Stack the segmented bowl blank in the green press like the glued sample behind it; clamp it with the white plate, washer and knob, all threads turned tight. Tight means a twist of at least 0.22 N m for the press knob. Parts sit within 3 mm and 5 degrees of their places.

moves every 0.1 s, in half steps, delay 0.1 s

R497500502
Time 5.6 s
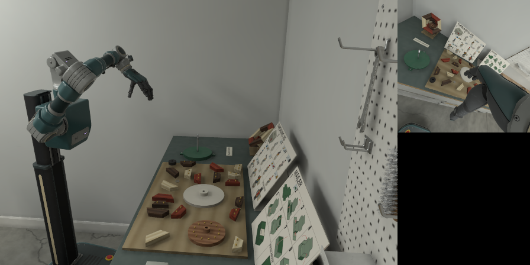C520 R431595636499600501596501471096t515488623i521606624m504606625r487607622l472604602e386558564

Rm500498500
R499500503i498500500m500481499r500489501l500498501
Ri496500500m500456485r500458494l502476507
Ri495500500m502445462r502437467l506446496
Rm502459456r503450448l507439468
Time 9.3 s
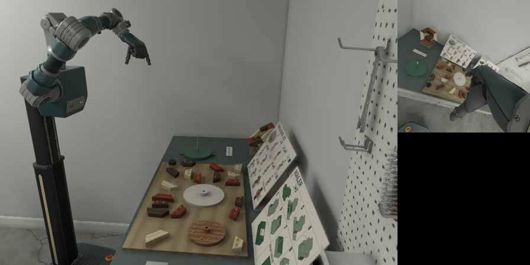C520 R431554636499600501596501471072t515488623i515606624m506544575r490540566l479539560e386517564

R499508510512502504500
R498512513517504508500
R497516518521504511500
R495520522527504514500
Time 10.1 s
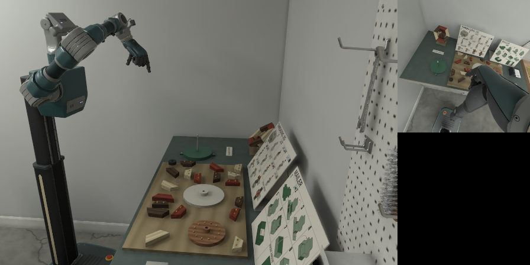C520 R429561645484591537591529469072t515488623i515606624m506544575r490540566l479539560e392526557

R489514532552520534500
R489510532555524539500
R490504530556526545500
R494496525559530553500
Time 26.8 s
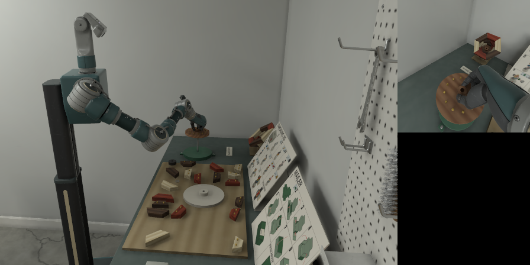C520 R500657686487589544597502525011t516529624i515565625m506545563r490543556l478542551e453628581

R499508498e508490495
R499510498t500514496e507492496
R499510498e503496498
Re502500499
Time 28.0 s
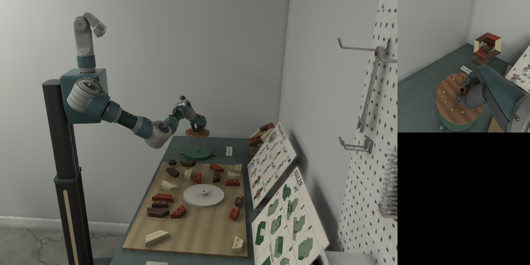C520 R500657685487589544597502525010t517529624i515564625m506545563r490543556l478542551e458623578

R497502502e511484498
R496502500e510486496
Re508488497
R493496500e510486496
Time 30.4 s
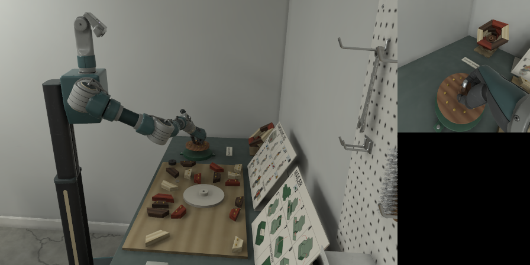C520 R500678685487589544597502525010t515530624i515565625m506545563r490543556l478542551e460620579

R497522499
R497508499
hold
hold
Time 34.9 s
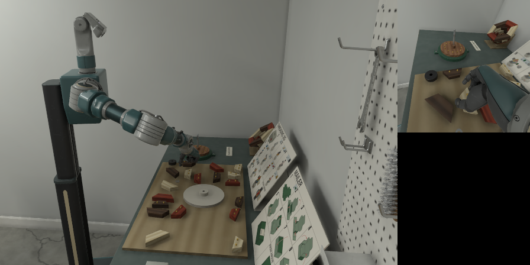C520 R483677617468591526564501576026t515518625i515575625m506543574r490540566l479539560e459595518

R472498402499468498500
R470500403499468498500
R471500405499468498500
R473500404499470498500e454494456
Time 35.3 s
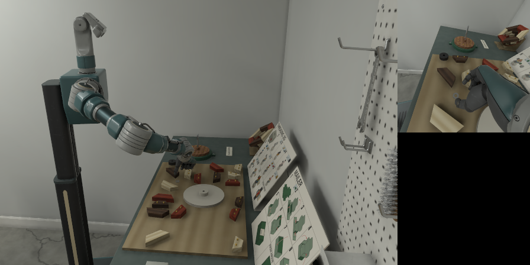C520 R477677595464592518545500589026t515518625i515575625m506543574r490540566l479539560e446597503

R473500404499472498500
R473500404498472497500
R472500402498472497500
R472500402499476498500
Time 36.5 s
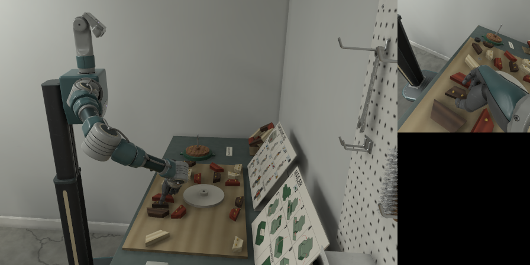C520 R463683546462593502504500600026t515518625i515575625m506543574r490540566l479539560e426594487

hold
R498512501t500503500i500498501
R500524500t500506500i500496501
R498526501
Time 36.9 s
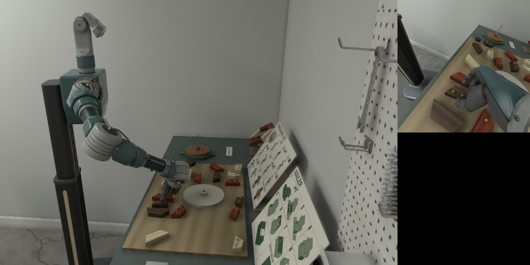C520 R464684546462593501504500600025t515519625i515575625m506543574r490540566l479539560e426595488

R498520501t500505500i500494500
R497510502t500505500i500493500
R497504502t500505500i500493500
Rt500501499i500497499
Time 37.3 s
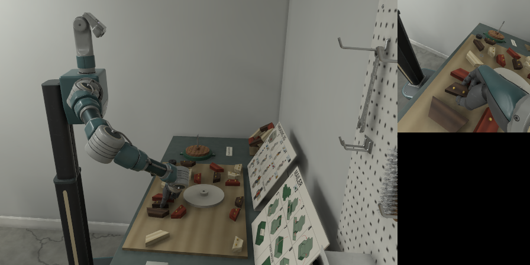C520 R464688546462593501504500600016t515525625i516569626m506543574r490540566l479539560e428597489

Rt500506498i500492497m500500499r500500499l500500499
R498500501t501513497i501487496m500500497r500500497l500500497
Rt501517496i502485496l501500497
R499496503m500500497r500500497
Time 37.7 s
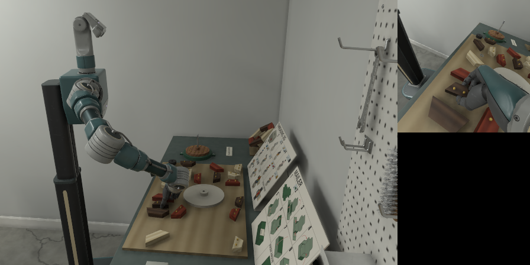C520 R464689546462593501504500600014t515526624i515566625m506543573r490540564l479539558e428597489

R498484504500502500500i502485496m500500497r500500497l501501497
R498468508500506500500m500500497r500500497
R502450522501510497500m500500497r500500497l500500498
R506444543501516497500m500500497r500500497l500500498
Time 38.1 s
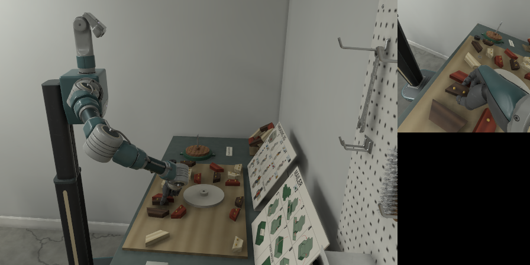C520 R464684547462593503507500600013t515527624i515566625m507543569r490540561l479540555e426595488

R508458573500524500500
R511478597501530502500m500500497r500501498l500501498e521498511
R513488608500534500500e529502517
R513494608500536500500e530506519
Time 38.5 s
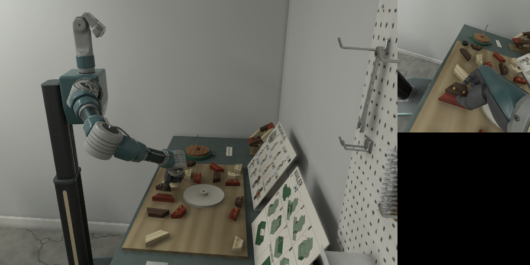C520 R467677564464593509526500597013t515527624i515566625m507543565r491540558l479540553e427593488

R513496608502536499500m500501498r499501499l500501499e540506527
R510496604502536499500
R510494595502536499500
R507496587500532500500m500501499r500501499
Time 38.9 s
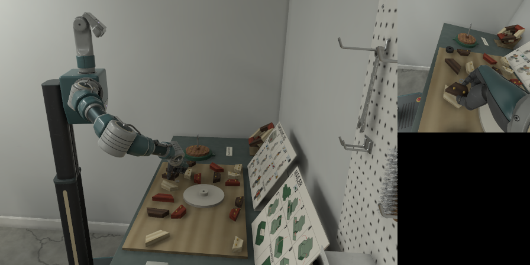C520 R470676586468593519550500586014t515527624i515566625m507544563r490541557l478541552e436594494

R505496584500530500500e533524534
R505496584500532500500e517552532
R506496586502536499500e512568538
R509496591502538499500
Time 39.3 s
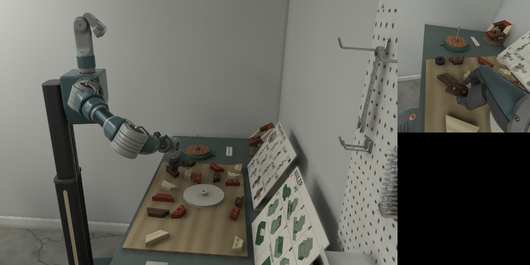C520 R473676605473593525569501572014t515527624i515566625m507545563r490542556l478541551e444599502

R512498596500540500500
R513496598499540498500
R512496599499540498500
R511496601500540500500e519564599
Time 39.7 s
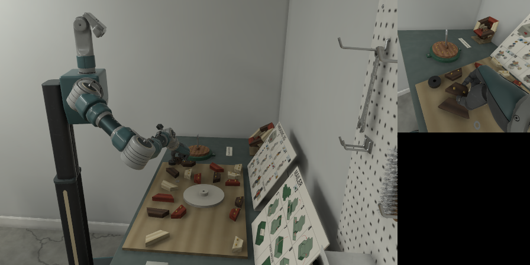C520 R476675626481593532587500550014t515527624i515566625m507545563r490542556l478541551e448616515

R511498601500540500500e518556609
R510498604499538498500e513550619
R510498607499538498500e508542627
R511496609499536498500e504530632
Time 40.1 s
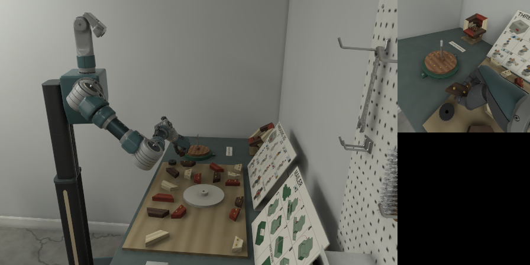C520 R480675648491593536597500523014t515527624i515566625m507545563r490542556l478541551e452629539

R511496609500534500500e497520631
R512498606500528500500e492508627
R512500599499524498500e493494617
R511502583499518498500e503474599
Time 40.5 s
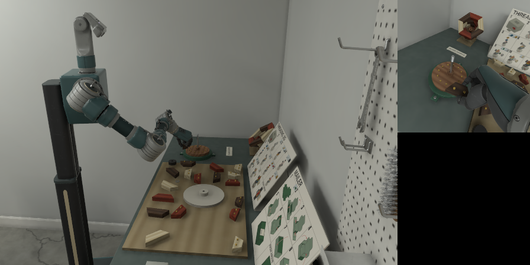C520 R483674671500593536600500500014t515527624i515566625m507545563r490542556l478541551e451633568

R510508565500514500500e508464577
R514512541502510499500e500478554
R512514523502508499500e494492532
hold
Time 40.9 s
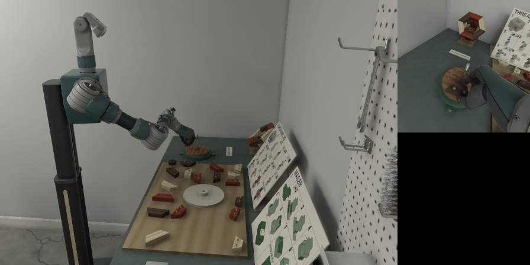C520 R487676684504593536599500490014t515527624i515566625m507545563r490542556l478541551e452628585

hold
R497498499
hold
hold
hold
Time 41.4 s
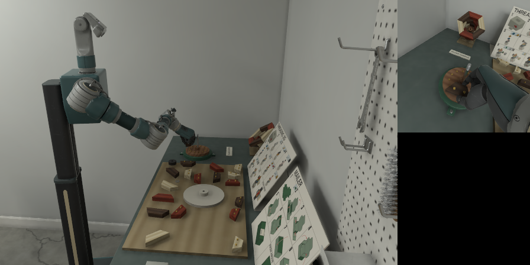C520 R487677685504593537599500488014t515527624i515566625m507545563r490542556l478541551e451628587

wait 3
R501504497
R503510498500498500500
R503514498
R501514497
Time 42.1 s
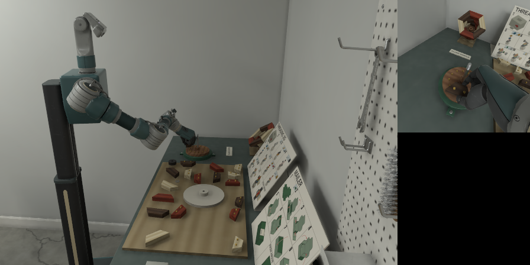C520 R488679684504593537599500489014t515527624i515566625m507545563r490542556l478541551e451628587

R499512498
R500510500t500516495r500501499
R498508501
R498506501
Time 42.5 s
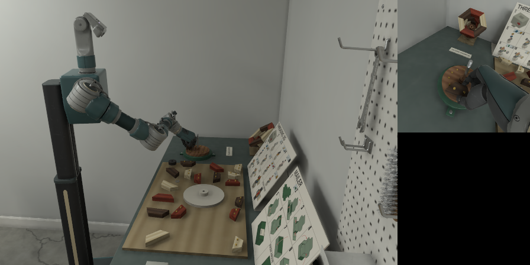C520 R488681684504593537599500489014t514527624i515566625m507545563r490543556l478541551e450629587

R499506498
R499506498
R499508498
R497508499
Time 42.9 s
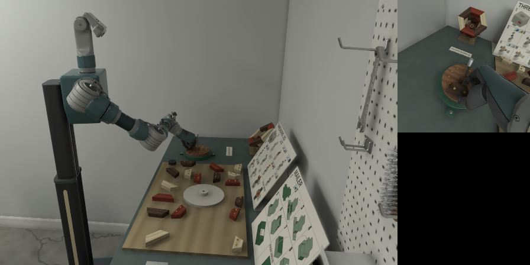C520 R488683684504593537599500489014t514527624i515567625m507545563r490543556l478541551e450630587

R497510499
R498510501
R498502501
hold
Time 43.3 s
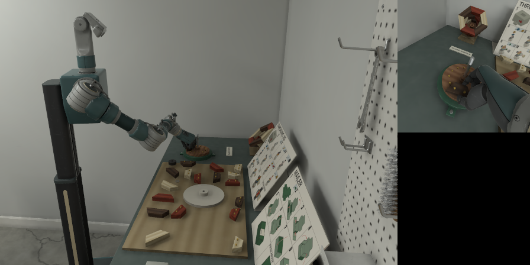C520 R488684684504593537599500489014t514527624i515567626m507545563r490543556l478541551e449630587

hold
Rt501508498i502492498
Rt501500500i500499500
Rt500499500i500501500
Rt500499500i500502500
Rt499498500i500502500
Rt500497500i500502500
Rt500493500i500506500m500499504r500499504l500499502
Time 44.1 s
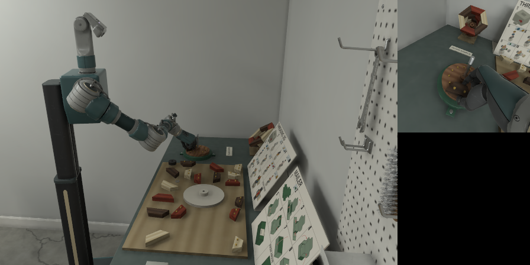C520 R488685684504593537599500489018t514524624i515570626m507545563r490543556l478541551e449630587

Rt501495500m500498507l500498505
Rm500499508r500498507l500499504
Rm500500506
Ri500502500m500500505r500501503l500500502
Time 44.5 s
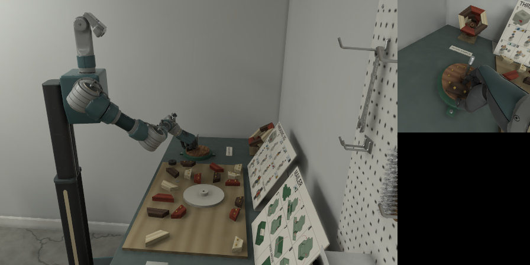C520 R488684684504593537599500489025t515519624i515574626m507543570r490541562l478540556e449630587

Rr500500502
R498492497i500502500r500500502
R495480489498500501500r500499502l501500502
R495470473496502500500t500499501
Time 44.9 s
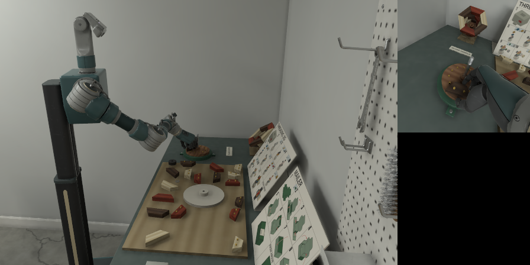C520 R488683684504593536599500489025t515519624i515575625m507543574r490541565l478540557e449630587

R499464449494502501500e525488456
R509470426494502501500r500500501l500499501e529488437
R520484407491502501500e525492423
R527496399489502502500e518494416
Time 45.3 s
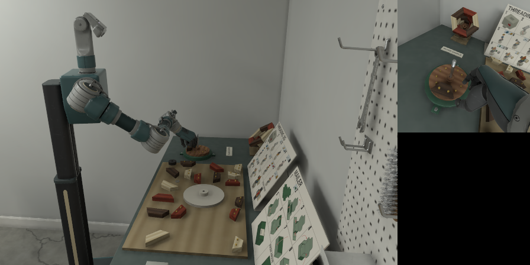C520 R489677671504595532599500488027t515518625i515576625m507543574r490540566l479539559e454628578

R528498398489502502500e514492416
R527500399491502501500i500499500e510488418
R525500400488502500500e507486420
R525498400488502500500e504484422
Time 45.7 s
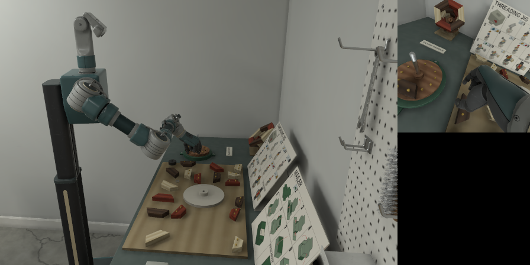C520 R495677648503597525599500486027t515518625i515575625m507543574r490540566l478539559e457627559

R526498402489502502500e502482423
R528500400488502503500e500478427
R528500400487504501500e495478430
R528498400487504501500e491476433
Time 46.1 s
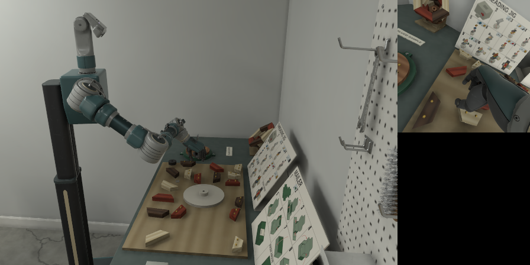C520 R501677625502599517599500484026t515518625i515575625m507543574r490540566l478539559e457623542

R526498402487502501500e489474434
R526498402487502501500e489474436
R526500402488502503500e486474440
R528500400488504503500e484474444
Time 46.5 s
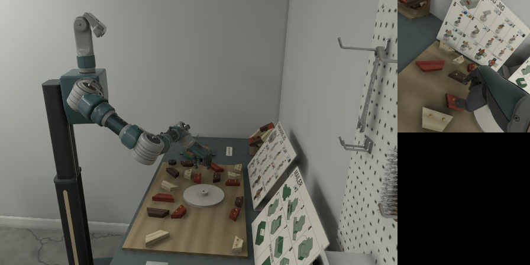C520 R507677603501600507598500482026t515518625i515575625m507543574r490540566l478539559e455617527

R526498402487504501500e482474448
R526498402487502501500e481474451
R526498402487502501500e480474453
R528498400487504501500e481474458
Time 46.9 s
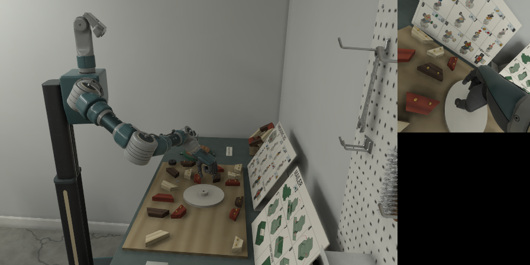C520 R513677580499600498598500480026t515518625i515575625m507543574r490540566l478539559e450612515

R526500402488504503500
R526500402488502503500
R526498402487502501500
R525498400487504501500
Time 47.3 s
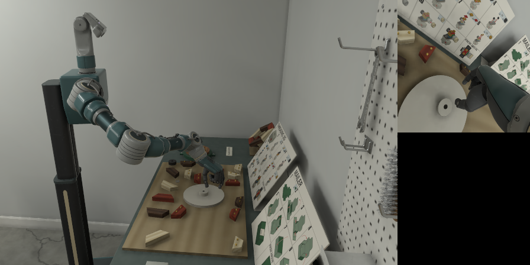C520 R519677558497599489598500478026t515518625i515575625m507543574r490540566l478539559e446607507

R526498402488504503500e484478475
R528498400488502503500e490478480
R528498400487502501500e486484481
R525500400488504500500e489488486
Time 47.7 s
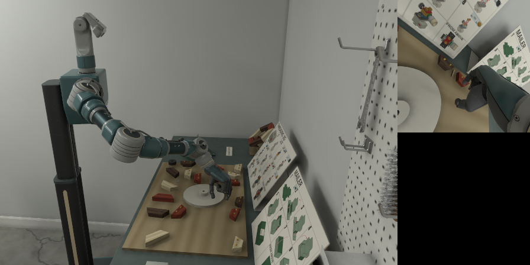C520 R525677535495598479597500476026t515518625i515575625m507543574r490540566l478539559e442602501

R525498400489504502500
R526498402489502502500
R526498402489502502500
R525498400489502502500
